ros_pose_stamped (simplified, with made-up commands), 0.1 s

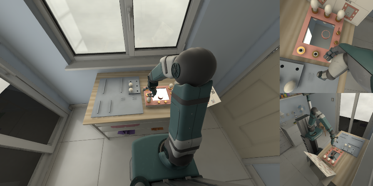R 511 63 892, 38 54 -75, -28 -70 -65, 50, tips 15 14 124, 24 79 125, 6 80 125. Base. Head -5 52. Camera 15 166 1528, 61 -6 -79, -9 -100 0
pose: {position: {x: 0.5105, y: 0.0632, z: 0.8923}, orientation: {x: -0.913, y: 0.204, z: -0.133, w: 0.328}}
gripper: {position: 0.0502}
thumb: {thumb_x: 0.0152, thumb_y: 0.0141, thumb_z: 0.1242}
index: {index_x: 0.0238, index_y: 0.0788, index_z: 0.1250}
middle: {middle_x: 0.0061, middle_y: 0.0797, middle_z: 0.1254}
base: {forward: 0.0000, left: 0.0000, turn_left: 0.000}
head: {pan: -0.090, tilt: 0.906}

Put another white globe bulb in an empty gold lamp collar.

pose: {position: {x: 0.5435, y: 0.0854, z: 0.8917}, orientation: {x: -0.936, y: -0.010, z: -0.120, w: 0.330}}
gripper: {position: 0.0504}
thumb: {thumb_x: 0.0154, thumb_y: 0.0138, thumb_z: 0.1243}
index: {index_x: 0.0237, index_y: 0.0786, index_z: 0.1250}
middle: {middle_x: 0.0061, middle_y: 0.0798, middle_z: 0.1254}
